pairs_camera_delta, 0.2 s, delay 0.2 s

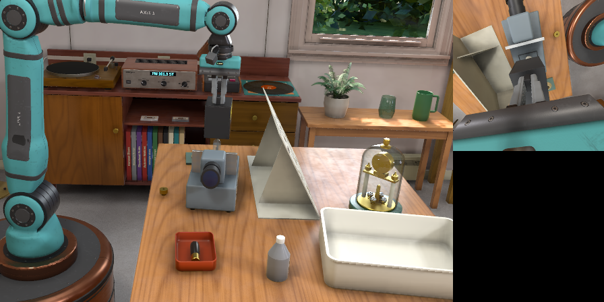R -22 -148 1519, -5 92 38, -100 -7 4, 12. Camera 725, 5 -92 -38

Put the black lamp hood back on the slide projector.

position x=-3 y=+56 z=+23 rotation rx=+0.1 ry=+0.0 rz=+0.0 grip=-12
